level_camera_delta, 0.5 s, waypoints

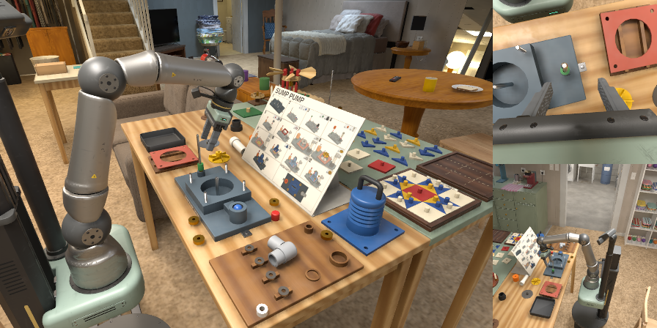R -133 405 928, -39 92 -3, -33 -11 94, 69. Base. Camera 542, -1 47 88, 100 1 0

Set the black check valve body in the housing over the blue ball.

R554471611534468487500 B500500500
